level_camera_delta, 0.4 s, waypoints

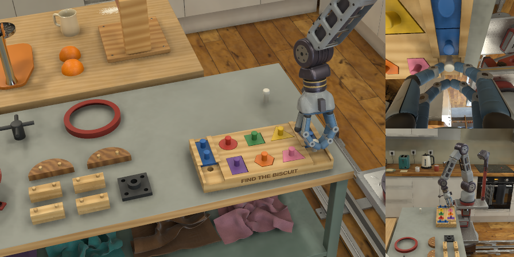R 284 1060 1248, 6 94 -33, 98 0 20, 15, tips 18 -16 146, 18 15 147, -18 7 143, -18 -5 142. Base. Camera 1126, -3 62 78, 100 5 0

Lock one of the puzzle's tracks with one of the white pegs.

R500502500500500500501t500499500i500501500m500501500r500499500
